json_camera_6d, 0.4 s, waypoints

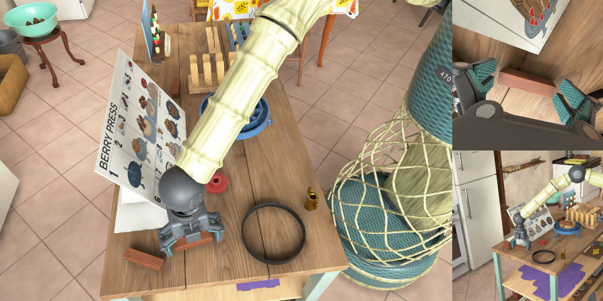R -81 217 743, 0 64 77, 95 -24 20, 110. Base. Camera 726, -1 -64 -77
{"arm": {"position": [-0.081, 0.217, 0.743], "rotation": [-0.311, -0.730, 0.609, 0.951, -0.241, 0.196], "gripper": 0.110}, "base": [0.000, 0.000, 0.000]}

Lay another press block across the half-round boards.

{"arm": {"position": [-0.081, 0.217, 0.743], "rotation": [-0.310, -0.730, 0.609, 0.951, -0.240, 0.197], "gripper": 0.084}, "base": [0.000, 0.000, 0.000]}
